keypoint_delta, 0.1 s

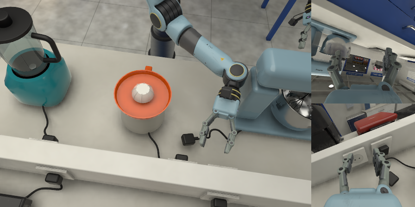R 195 609 221, -33 25 -91, -90 22 38, 56. L 651 640 638, 3 55 -84, 96 23 19, 104. Camera 739, 4 86 51, 100 -5 0

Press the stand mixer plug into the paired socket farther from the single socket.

R496493499487525507496533521 L500500500
